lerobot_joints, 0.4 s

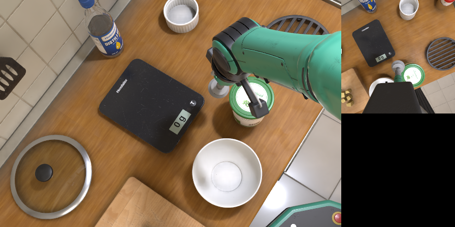R joints 65 44 8 87 1 30 1, 292 -489 143, 9 -17 -98, -92 -39 -2, 40. Torso joints 913. Camera 354 -177 965, 6 -32 -95, -98 18 -12
{"j1.pos": 64.9, "j2.pos": 44.2, "j3.pos": 7.8, "j4.pos": 87.0, "j5.pos": 1.0, "j6.pos": 30.1, "j7.pos": 1.3, "grip.pos": 100, "t1.pos": 913.2}

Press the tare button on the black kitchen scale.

{"j1.pos": 60.7, "j2.pos": 54.9, "j3.pos": 8.5, "j4.pos": 77.3, "j5.pos": 0.8, "j6.pos": 22.1, "j7.pos": 0.5, "grip.pos": 100, "t1.pos": 913.2}
